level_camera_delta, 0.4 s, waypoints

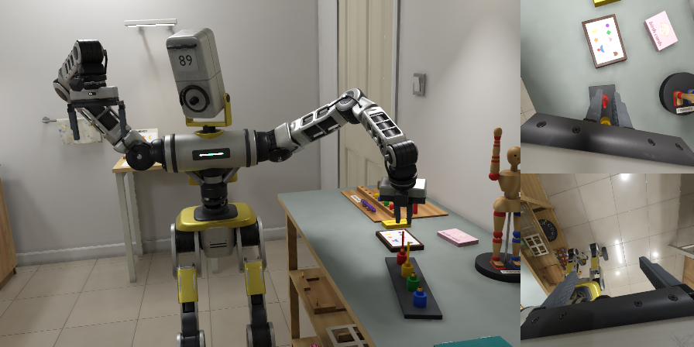R -433 162 1154, 0 100 0, -99 0 -13, 110. L 365 426 1117, 15 93 33, 91 0 -41, 17. Base. Camera 559, -1 24 97, 100 5 0

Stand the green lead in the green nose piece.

R500500500 L540492638501510500500 B500500500
